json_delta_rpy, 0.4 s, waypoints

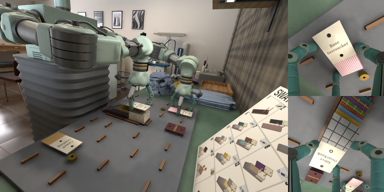R 434 25 90, 0 0 -100, 1 100 0, 74, tips 0 -48 146, 37 22 147, -37 22 147. L 604 217 30, 0 0 -100, 0 -100 0, 92, tips 0 54 147, 46 -27 147, -47 -27 147. Base. Camera 693 -482 330, -39 86 -34, 90 44 8

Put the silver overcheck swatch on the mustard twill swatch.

{"right": {"position": {"x": 0.0, "y": 0.0, "z": -6.0}, "rotation": {"roll": 0.2, "pitch": -0.1, "yaw": 0.3}, "grip": 0.42, "thumb": {"thumb_x": 0.0, "thumb_y": 6.7, "thumb_z": -0.8}, "index": {"index_x": -0.3, "index_y": -3.7, "index_z": -0.2}, "middle": {"middle_x": 1.5, "middle_y": -5.1, "middle_z": -0.3}}, "left": {"position": {"x": 0.9, "y": 0.1, "z": 0.3}, "rotation": {"roll": -0.1, "pitch": 0.0, "yaw": 0.0}, "thumb": {"thumb_x": 0.0, "thumb_y": 0.5, "thumb_z": 0.1}, "index": {"index_x": 0.3, "index_y": -0.2, "index_z": 0.0}, "middle": {"middle_x": 0.0, "middle_y": -0.7, "middle_z": 0.1}}, "base": {"forward": 0.6, "left": 0.4, "turn_left": 0.0}}
